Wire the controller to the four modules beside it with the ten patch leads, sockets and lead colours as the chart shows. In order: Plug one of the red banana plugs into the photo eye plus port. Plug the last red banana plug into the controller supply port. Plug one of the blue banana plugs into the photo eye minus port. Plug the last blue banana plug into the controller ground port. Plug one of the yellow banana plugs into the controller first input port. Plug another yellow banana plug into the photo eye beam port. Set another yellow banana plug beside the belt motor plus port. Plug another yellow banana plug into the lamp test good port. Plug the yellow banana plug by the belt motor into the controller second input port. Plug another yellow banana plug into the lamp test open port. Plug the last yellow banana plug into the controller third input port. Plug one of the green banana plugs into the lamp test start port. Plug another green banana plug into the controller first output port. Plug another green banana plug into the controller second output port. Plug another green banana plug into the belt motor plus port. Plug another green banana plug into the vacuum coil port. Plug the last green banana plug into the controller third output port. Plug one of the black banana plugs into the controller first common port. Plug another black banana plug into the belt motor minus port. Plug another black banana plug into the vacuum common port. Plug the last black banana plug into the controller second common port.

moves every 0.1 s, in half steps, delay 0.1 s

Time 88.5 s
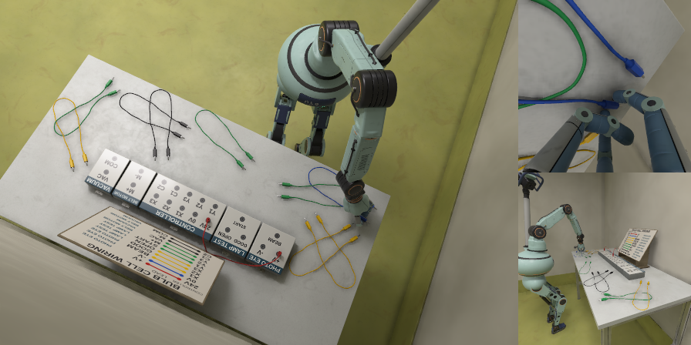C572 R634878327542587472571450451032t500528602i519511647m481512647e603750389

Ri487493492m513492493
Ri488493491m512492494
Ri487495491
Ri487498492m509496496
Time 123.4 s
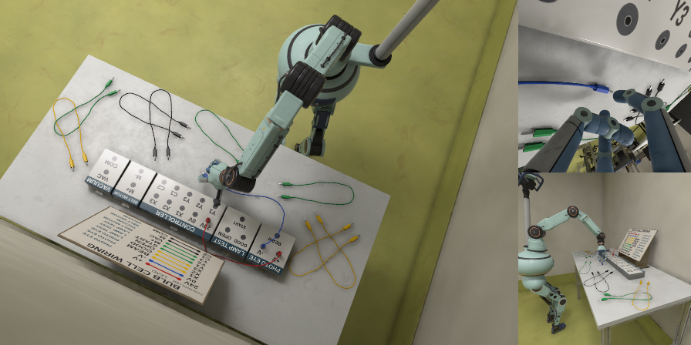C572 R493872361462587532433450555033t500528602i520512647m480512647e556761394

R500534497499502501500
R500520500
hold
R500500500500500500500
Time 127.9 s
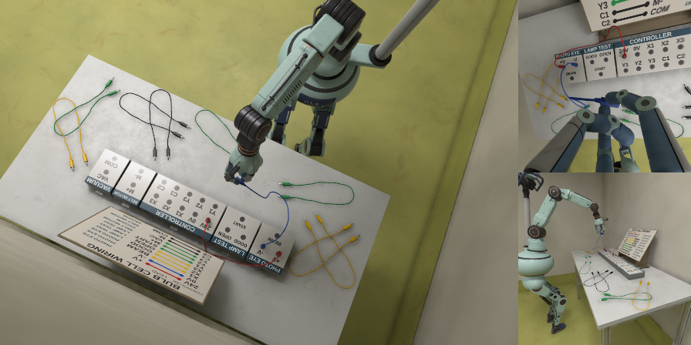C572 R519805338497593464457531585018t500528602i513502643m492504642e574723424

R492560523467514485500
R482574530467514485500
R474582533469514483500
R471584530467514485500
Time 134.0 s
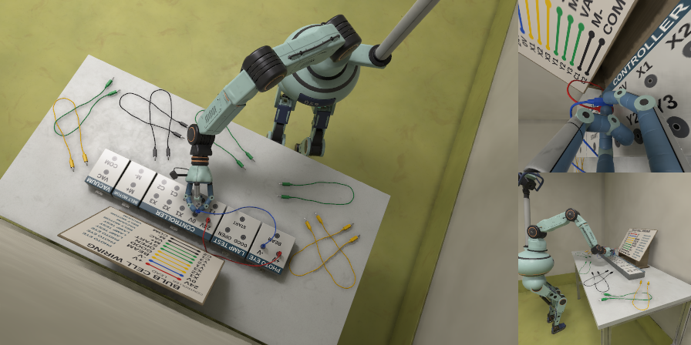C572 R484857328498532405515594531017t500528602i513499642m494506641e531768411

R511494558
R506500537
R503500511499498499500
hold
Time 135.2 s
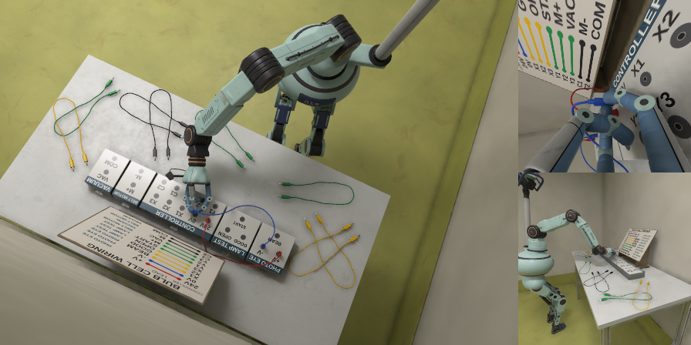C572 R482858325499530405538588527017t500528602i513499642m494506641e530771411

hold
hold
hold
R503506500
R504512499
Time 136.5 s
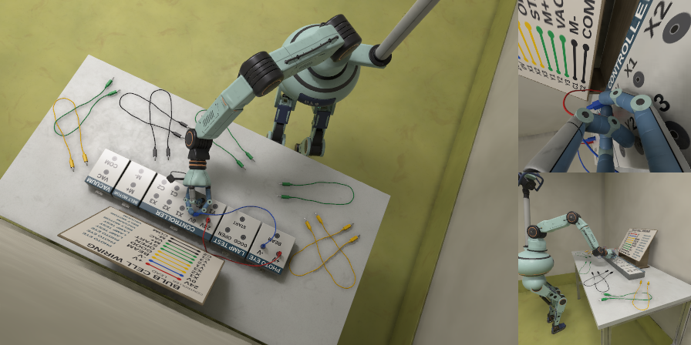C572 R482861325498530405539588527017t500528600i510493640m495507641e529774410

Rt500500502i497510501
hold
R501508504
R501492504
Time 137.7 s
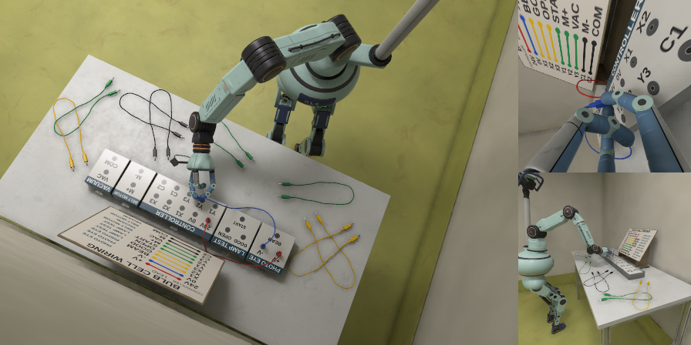C572 R485855337498529404540588526018t500528601i511496640m495509641e530764416

R500500500
hold
R500500497500500497500
R496502482497504486500
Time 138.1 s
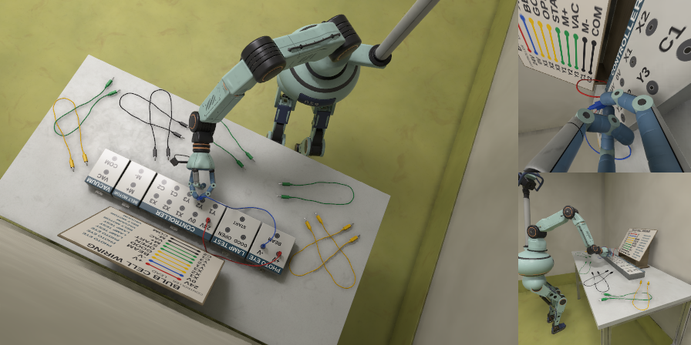C572 R485855337498529404541587526018t500528602i511496640m495510641e530764416

R490506465495508476500
R487510459494508469500
R487510459494508469500
R490512465494510472500
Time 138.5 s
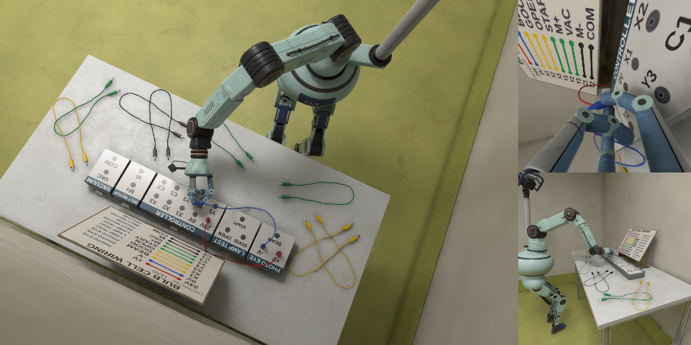C572 R483856331499527404555581522018t500528602i511496640m495510641e529769413

R493514473494508477500
R497510486497504486500
hold
R500502500
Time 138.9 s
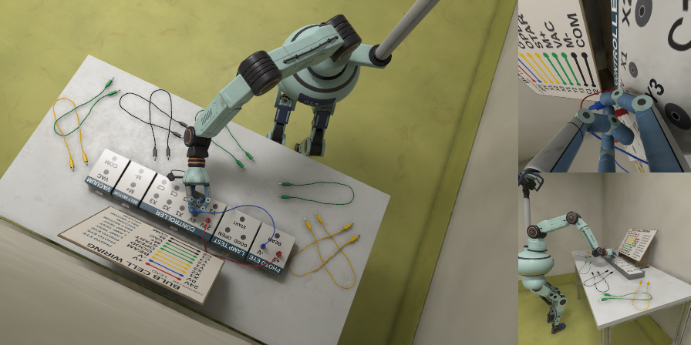C572 R481858325499523403569571516018t500528603i510495640m495510641e528774411

hold
hold
R503508500
R506516500
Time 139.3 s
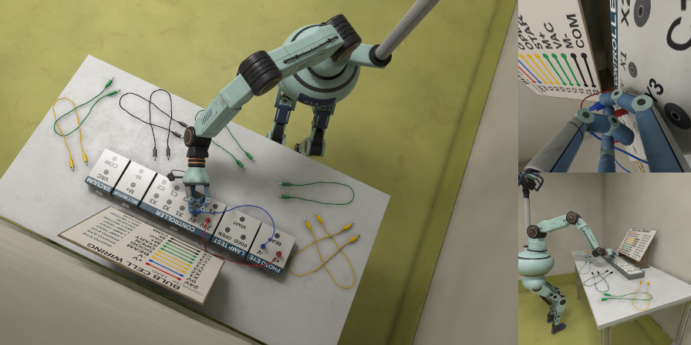C572 R481858325499524403569570516018t500528602i510495639m495510641e528774411

R504520499t500500499
R504524499i498507501m503498499
R503524497t500500501i500508502m504496497
R504526496t500500501
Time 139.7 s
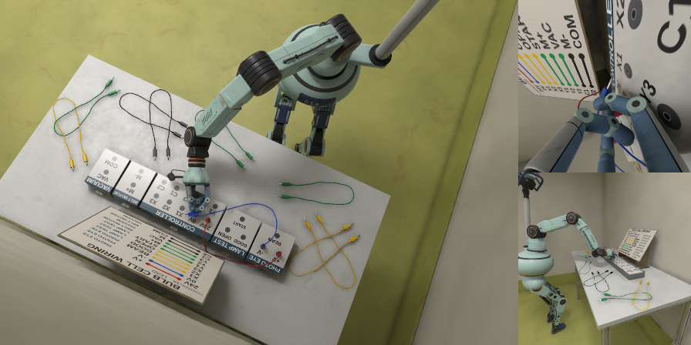C572 R481859326499524403568571517015t500528602i501489633m499507639e528775411

Rt500499497
Rt500499497
Ri506511506
Rt500500499
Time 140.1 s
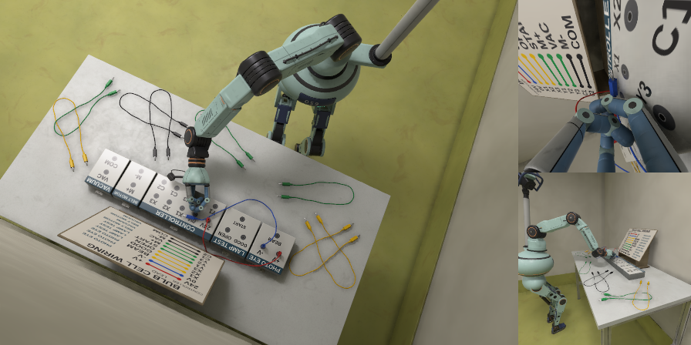C572 R481860326498526403567572518014t500527600i497487631m501505638e528775411

R506516494
R506500494t500500501
R506482500
R509470523t500500502
R512468548t500501502i501504502
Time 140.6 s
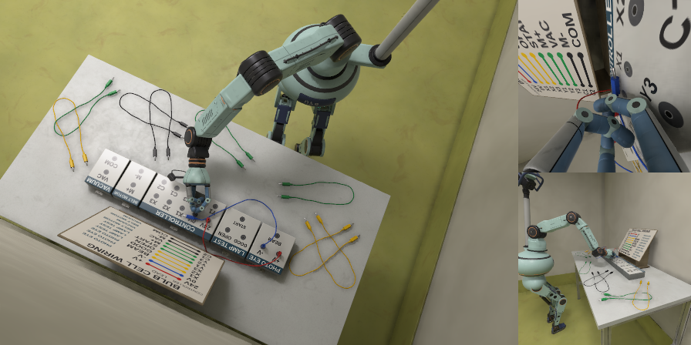C572 R482859326499526403568571518012t500528600i501493634m500507639e529773411

R515480559t500501501
R512494556t500500498
R507500532
R502500510
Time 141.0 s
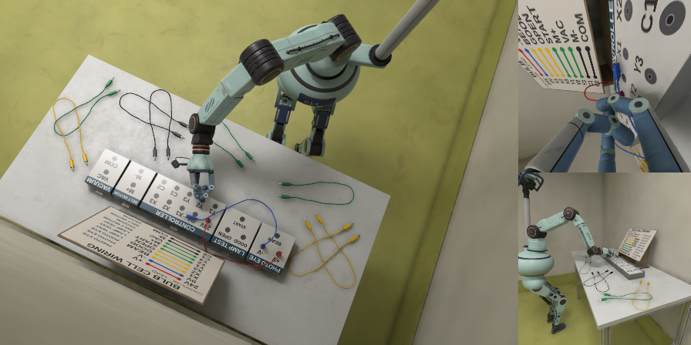C572 R485854337498524403569571516012t500528601i502494635m500507639e528766416

hold
hold
R499498496502494516500t500500501
R498496493503488531500
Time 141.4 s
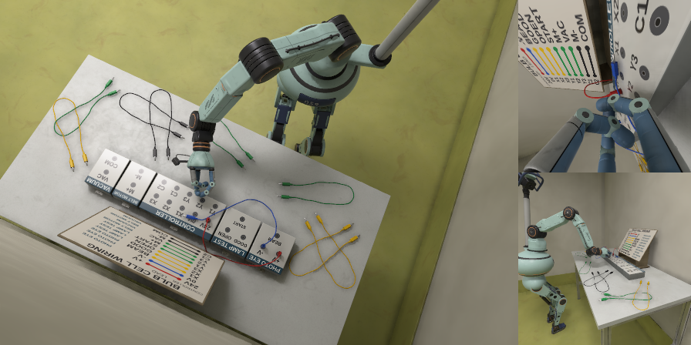C572 R485854338499524403569571516012t500528599i502494635m500507639e528766416

R498494490503486534500t500500502
R497496492503486534500
R497496492503486537500
R497496492503486537500t500500498
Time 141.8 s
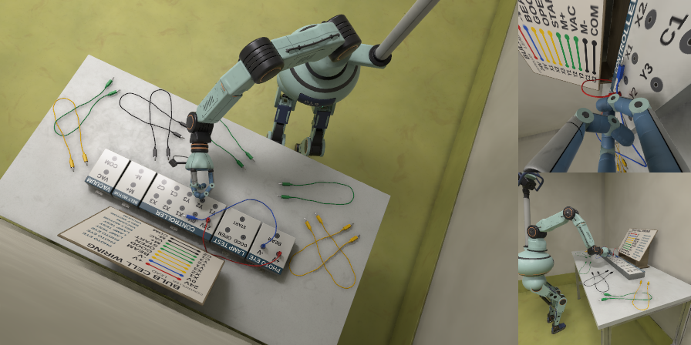C572 R485853337502526403548585524012t500528601i502494635m500507639e528766416

R498496490503486534500
R497494492503486534500
R497494492502486535500
R497496492502486535500
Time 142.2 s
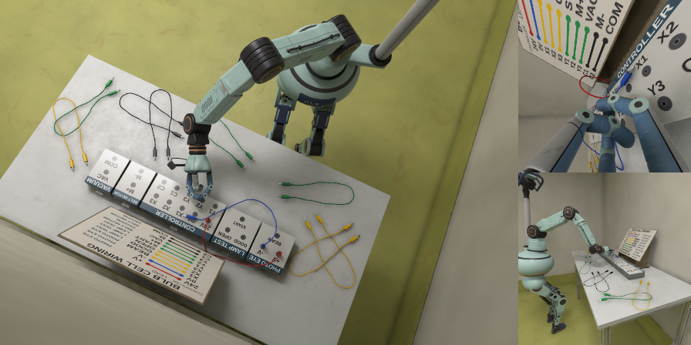C572 R484852335505529404520593529012t500528600i502494635m500507639e529765416

R497498492503486534500t500500501
R497496492503486534500
R498496493503486534500t500500502
R498496493502484535500
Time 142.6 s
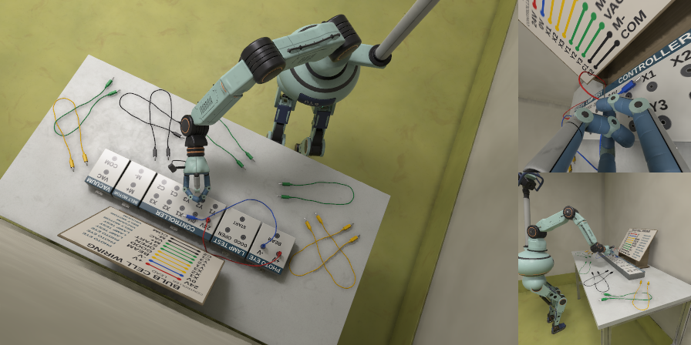C572 R484852333507532406492594532012t500528600i502494635m500507639e529765416

R497494492500484534500
R497496492502484533500t500500498
R498496493503484534500
R498496493502484535500
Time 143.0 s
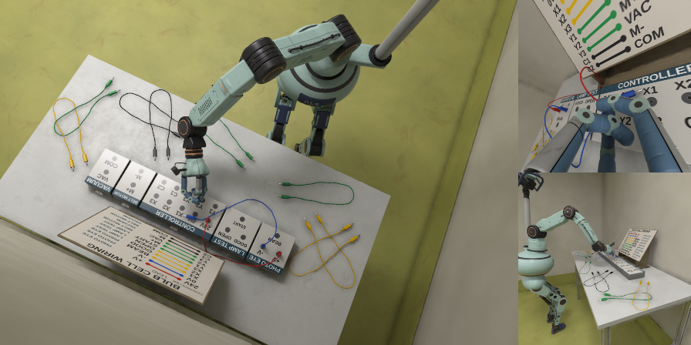C572 R483851331509536407464588530012t500528601i502494635m500507639e530764415

R498496493500484534500
R498496493500484534500
R497496492500484534500t500500501
R498496490502484533500
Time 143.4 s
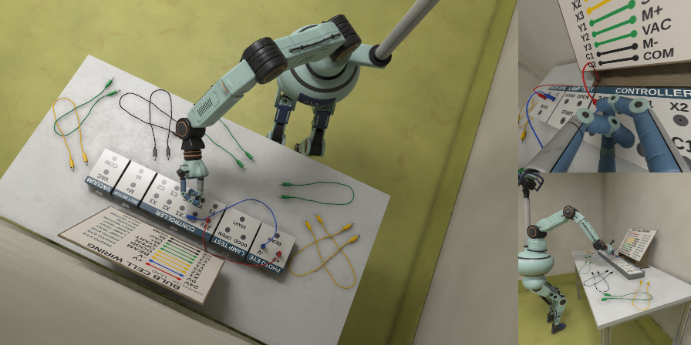C572 R483850329510539408439575525012t500528599i502494635m500507639e531764415

R500496492502484533500t500500502
R498496493502482535500t500500502
R497496494502482535500t500500501
R498496493502482533500t500500498
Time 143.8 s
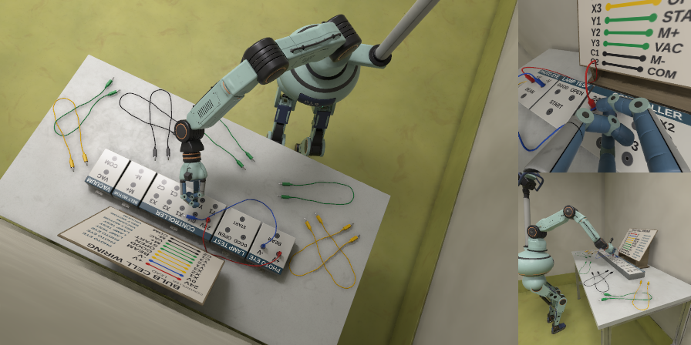C572 R483849328511543410419555517012t500528602i502494635m500507639e531763414

R498496493502482533500
R497496492502484533500
R497496492500482534500
R498496493500482534500
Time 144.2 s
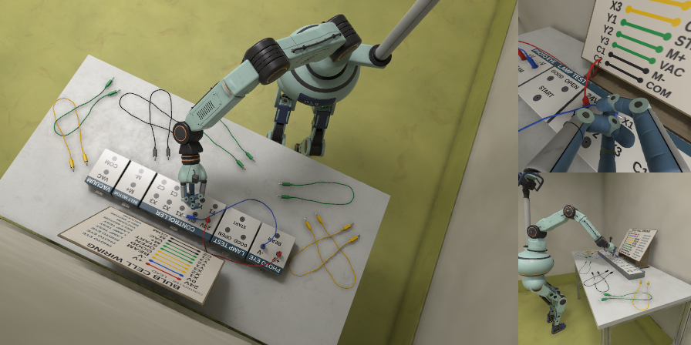C572 R482848326511547412406533506012t500528600i502494635m500507639e532762414

R498498493500482531500t500500501
R498496493500480531500
R498496493502480533500t500500502
R498496493502482533500
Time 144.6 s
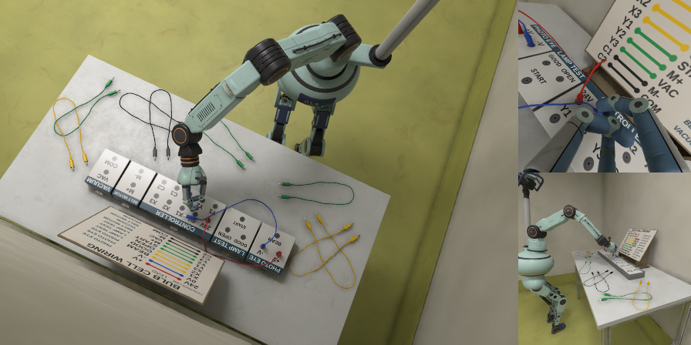C572 R482848325511550414401508492012t500528600i502494635m500507639e533762413

R500496492502482533500
R498496490502480533500t500500498
R497496492500480531500t500499497
R498496493500480531500
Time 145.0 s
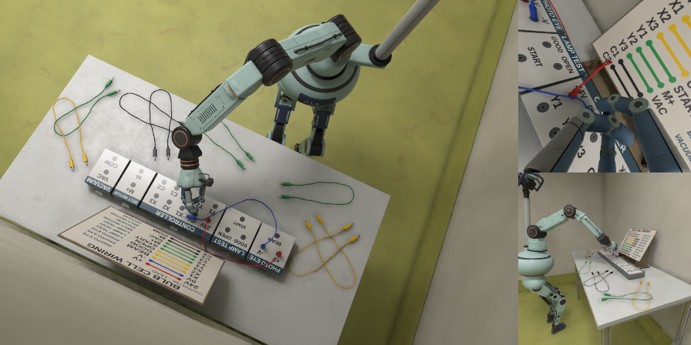C572 R482847323511554416404483477012t500528601i502494635m500507639e534762412

R498496493502480533500t500500499
R497496492502480533500
R497496492500480531500t500500501
R498496493500480531500t500500502
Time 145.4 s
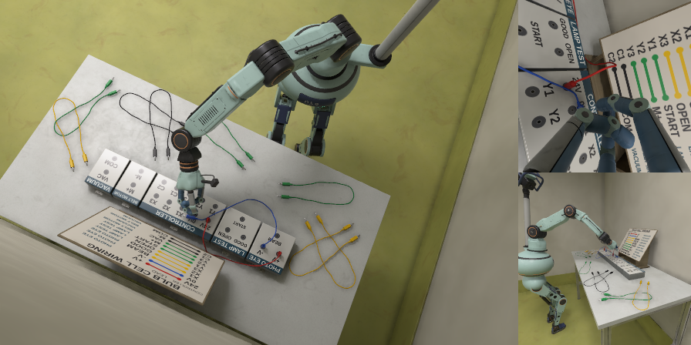C572 R481846321510557418416461463011t500528599i502494635m500507639e535761411

R500496492500480531500
R498496490502480533500t500501502
R497498492502478533500
R498498493500478531500t500500498
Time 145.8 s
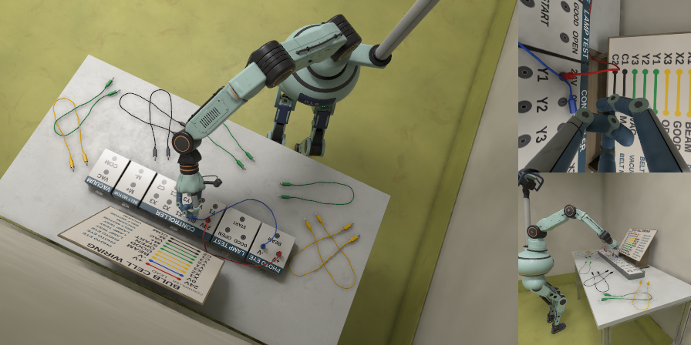C572 R481845319508560420437441450012t500528602i502494635m500507639e536761410

R497498492502480530500
R498496490503480531500
R498496490502478530500
R498496490502478530500
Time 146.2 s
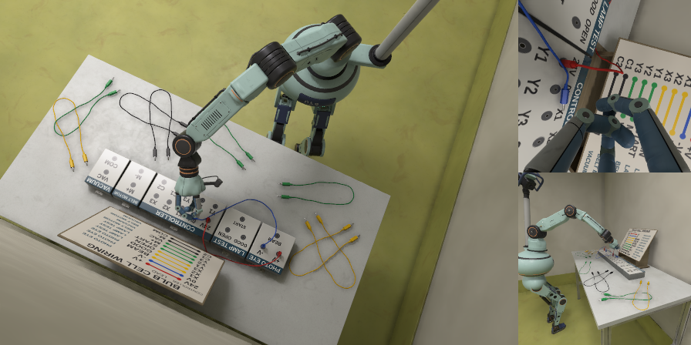C572 R480845317506562422461429441012t500528599i502494635m500507639e537761409

R498500490502478530500t500500501
R498500490503478531500
R498506493503478531500t500500502
R500512497503478528500t500500502
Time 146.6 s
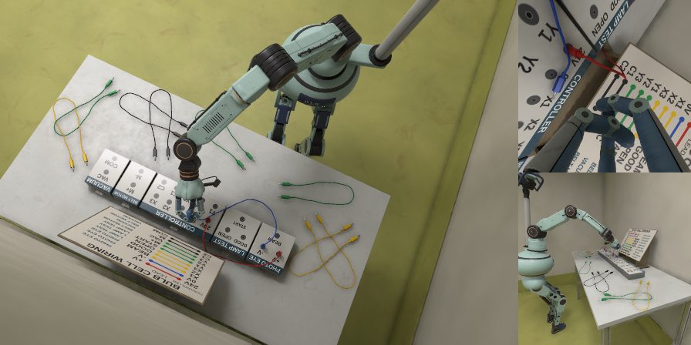C572 R480845315504565424486425435012t500528600i502494635m500507639e537762408

R500524500503486517500t500500501
R500534500503494506500t500500498
R500524500503498500500
hold
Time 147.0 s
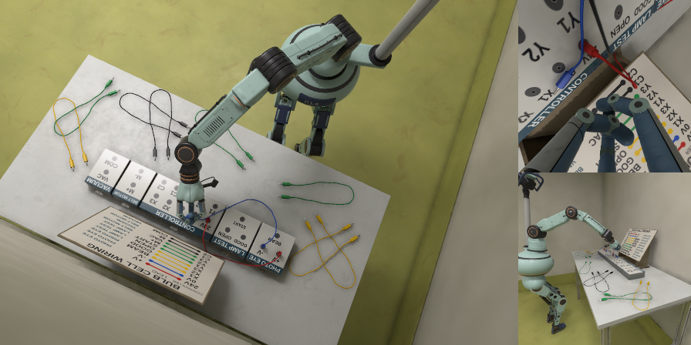C572 R480850315504567426503426433012t500528601i502494635m500507639e537764407

hold
Ri497505503m499493502
R500500500t500500501
Ri498505503m499494502
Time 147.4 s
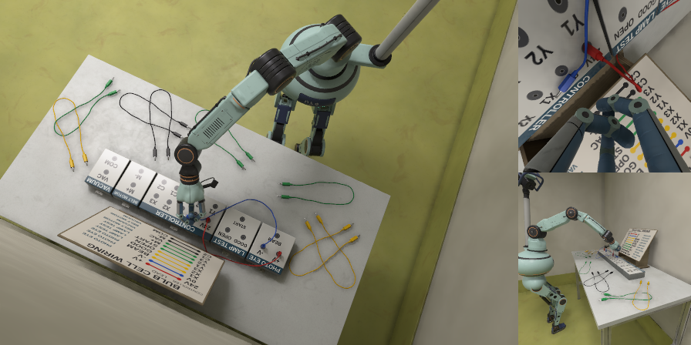C572 R480851315504567426503426433011t500528600i500495636m497507643e536765407

Rt500500502i500506505m499496502
Ri501506505
Ri502506505
Rt500500498i504506505m502495498
Ri503505504
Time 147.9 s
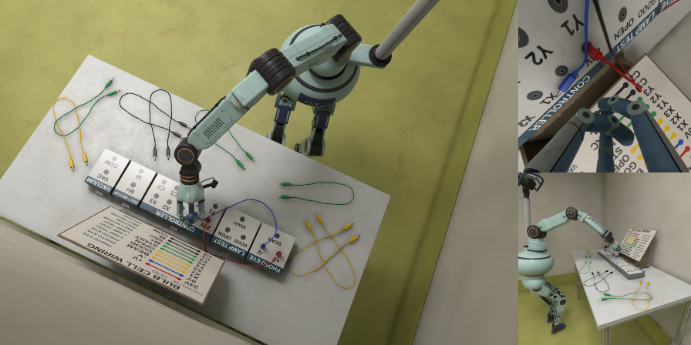C572 R480851315504567426503426433011t500528602i501497641m494507646e536765407

hold
hold
R500522500
R500542500t500500501
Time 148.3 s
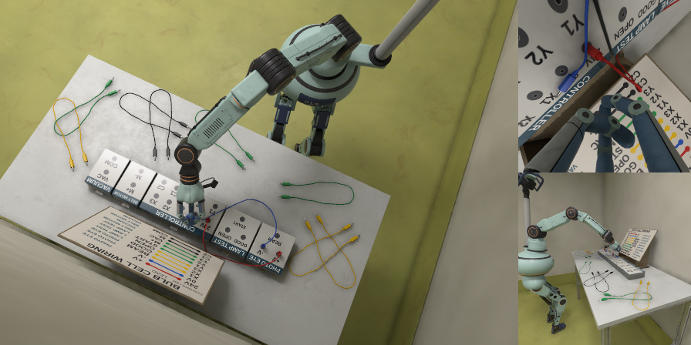C572 R480851315504567426503426433012t500528599i505500644m493505646e536765407

R500548500
R501546501t500500502
R501542501
R500534500
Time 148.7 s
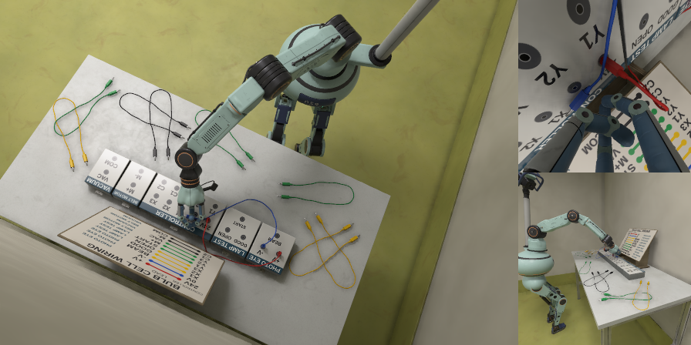C572 R480862315504567426503426433012t500528601i505500644m493504646e535771405

R500526500t500500498
R500520503
R503512514i498501500
R506510528i497499500
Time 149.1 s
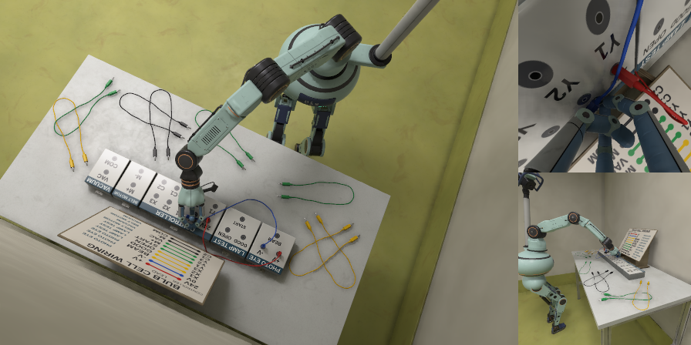C572 R480866316504567426504426433013t500528600i505504645m493506646e534774405

R508508535i497495498m505495497
R509506537t500500501i496491497m508489494
R509506537i495487494m510486492
R508508538t500500502i494484492m509485492
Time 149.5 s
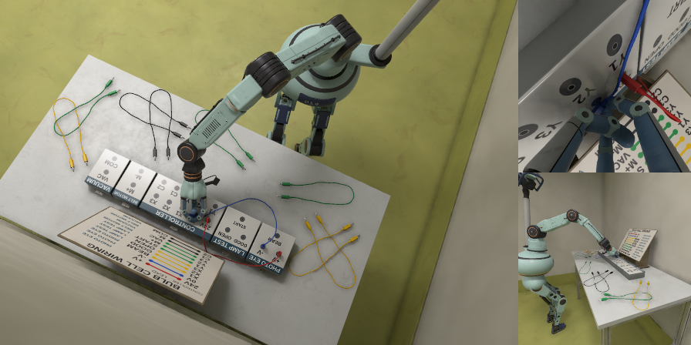C572 R481866322504567426504426433014t500528600i505505646m493506647e534770407

R509510539i494484492m509486491
R509508537i493485491m509486491
R505500524t500500498i493487492m511489491
R500488511i492490492m512493492
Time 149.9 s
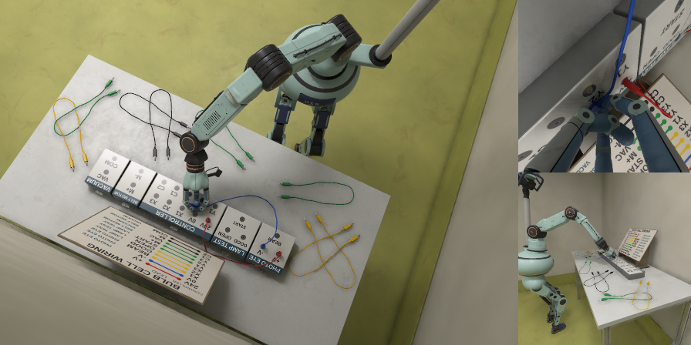C572 R483865329504567425504425434011t500528602i505499644m493500644e534765410

R500466503i492497495m508500497
R500450500i496507500m504506500
R500462500i497509502m502507501
Rt500500501i499508503
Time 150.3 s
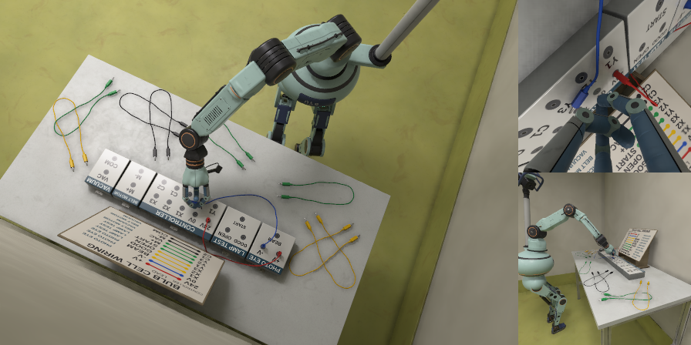C572 R483857330504567426503426433011t500528599i505495642m494500644e536760412

hold
Rt500500502m503499499
Rt500500502i506507501m493504500
Rt500500501i505506500m494504500
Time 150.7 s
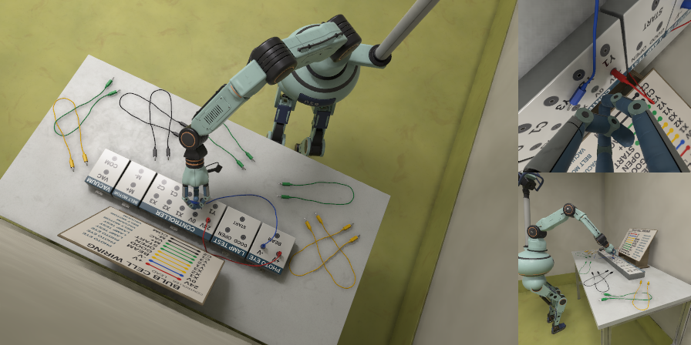C572 R483857330504567426503426433012t500528601i506500645m493504646e536759412

Rt500500498i505505500m494504500
Ri508505501m492505501
Ri509506502m492504501
hold
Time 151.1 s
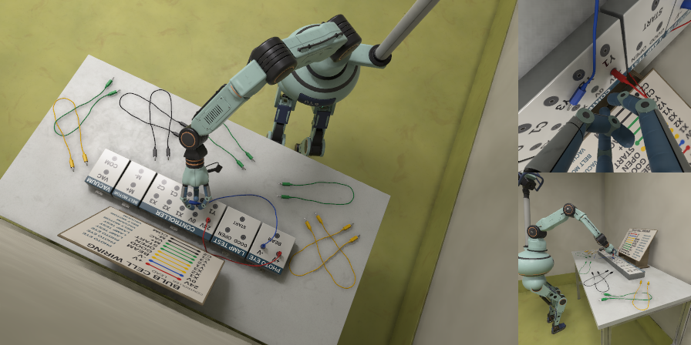C572 R483857330504567426503426433025t500528600i514507645m485509646e536759412

Rm497502501
hold
Rt500500501
Rt500500502
Rt500500502
Rt500500502
hold
R500498500501502499500
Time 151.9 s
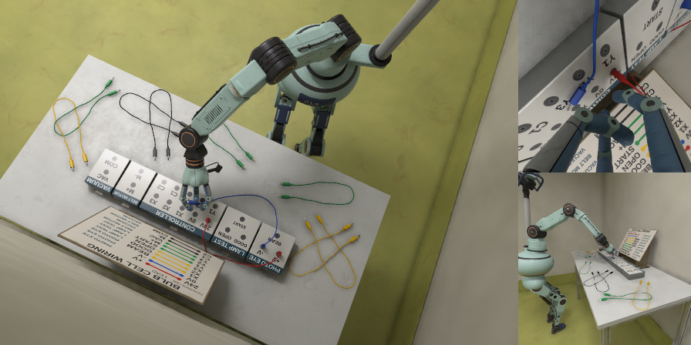C572 R483857330504567426503426433033t500528602i519511647m480512647e536759412

R500492500508512494500
R501486499515524490500
R503482500518530487500
R500482500518532487500
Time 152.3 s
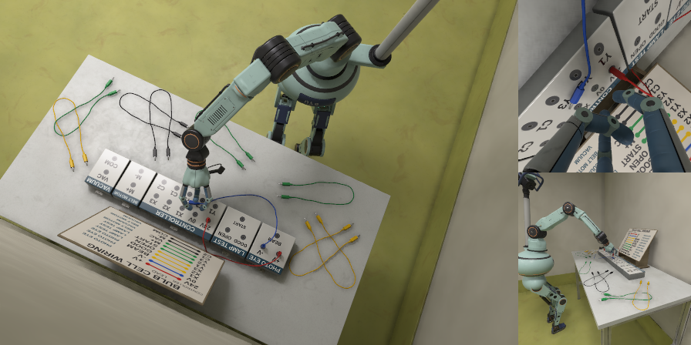C572 R483854330498574433488433427033t500528603i519511647m480512647e540754411

R501484499518532490500
R501484499517532491500
R501482499517534491500
R501484499515536493500
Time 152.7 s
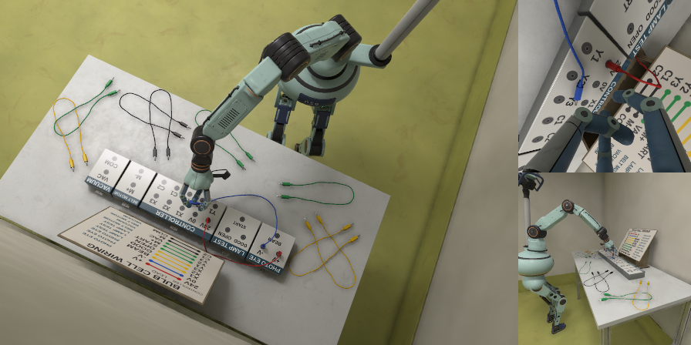C572 R483851330490581443467443425033t500528603i519511647m480512647e544751410

R500484500514536494500
R501486499513536493500
R501486499511536494500
R501488501511536497500
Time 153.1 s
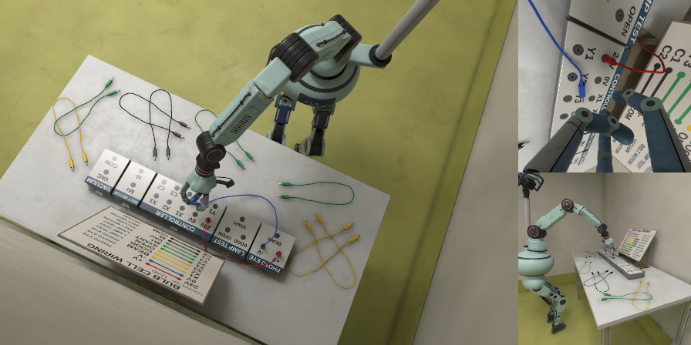C572 R483848331481587455444453432033t500528603i519511647m480512647e549748409

R501494504511538500500
R503502503511538500500
R501508501508538500500
R501514501507538501500
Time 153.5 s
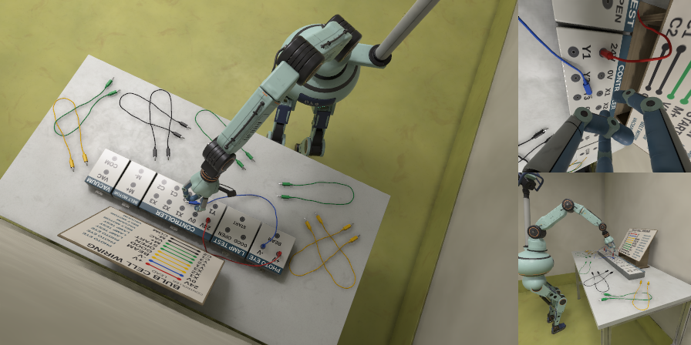C572 R483848332472591469427458446033t500528603i519511647m480512647e552748406

R500514500507540504500
R501512499506538506500
R501514499504538507500
R501514499504538507500
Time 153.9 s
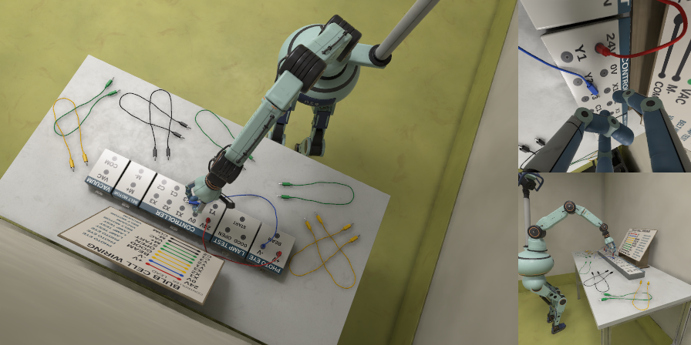C572 R483851332462591482415458467033t500528603i519511647m480512647e555751402

R501516499503538508500
R501516499503538511500
R501514499502538513500
R503516500500538514500
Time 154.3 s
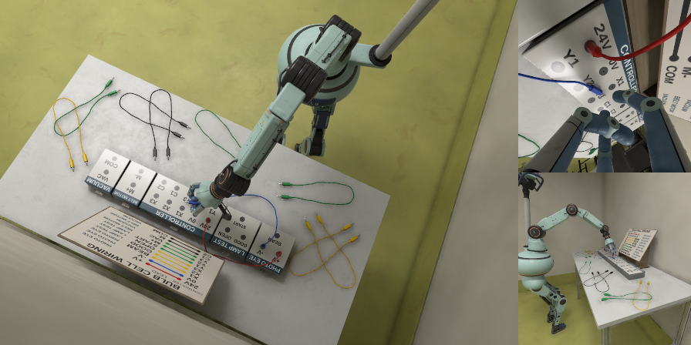C572 R483854332453588497412453491033t500528603i519511647m480512647e556756397

R501518499500536514500
R501518499500532514500
R500512500499520510500
hold
